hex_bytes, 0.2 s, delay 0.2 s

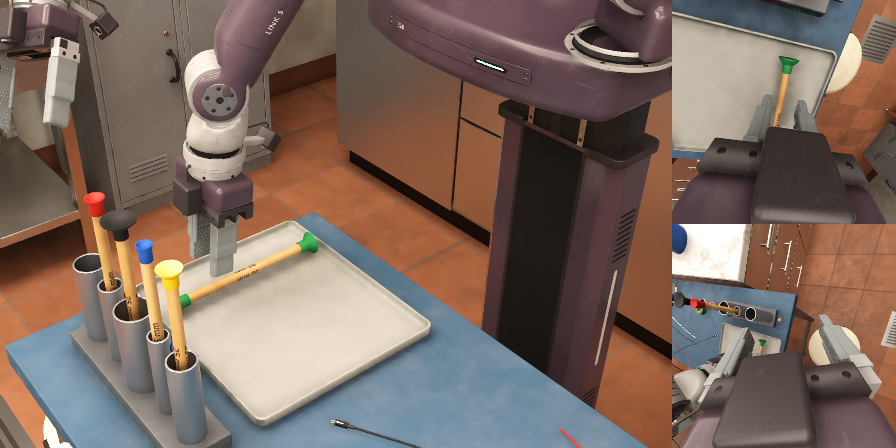R -358 459 900, -9 78 -62, -84 28 47, 94. L -155 627 858, -11 99 -2, -63 -5 78, 34. Base. Camera 1554, 0 56 83, 100 1 0

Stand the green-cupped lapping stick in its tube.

8018048038008008000007F37F990882F7AC801A25800800800
